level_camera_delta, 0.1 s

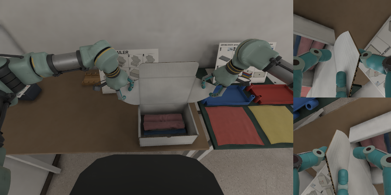R 312 459 439, -15 96 22, -81 0 -59, 40, tips 0 -29 147, 24 14 146, -23 15 146. L -108 459 421, 13 97 22, -86 0 51, 40, tips 0 30 147, 24 -14 147, -22 -15 146. Base. Head 0 50. Camera 725, 0 77 64, 100 0 0

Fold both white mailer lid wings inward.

R499501498499512500499t500501499i500500500m498498500 L503500499500489500499t500497499i500500500m496501501 B500500500
